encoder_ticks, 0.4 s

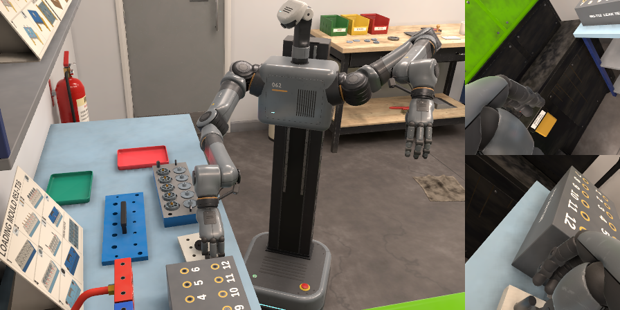R joints 65 20 -45 46 52 -54 6, 787 -86 75, 1 -1 -100, 90 43 0, 25, tips 17 26 124, 25 68 125, 6 68 124, -13 40 67. L joints 62 142 -51 138 112 -50 28, 424 405 330, -1 0 -100, -100 -7 1, 96, tips 17 13 122, 29 -106 123, 6 -107 125, -18 -107 121. Torso joints 640. Base. Camera 1756 255 928, -85 -26 -46, -29 96 1
2791,2274,1537,2575,2644,1433,2118,25,17,26,124,25,68,125,6,68,124,-13,40,67,2751,3665,1471,3615,3324,1483,2364,96,17,13,122,29,-106,123,6,-107,125,-18,-107,121,640,0,0,2048

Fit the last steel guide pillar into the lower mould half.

2776,2268,1534,2574,2634,1453,2122,11,17,34,124,24,58,125,6,61,124,-13,40,66,2751,3665,1471,3614,3323,1483,2364,96,17,13,122,29,-106,123,6,-107,125,-18,-107,121,640,0,0,2048
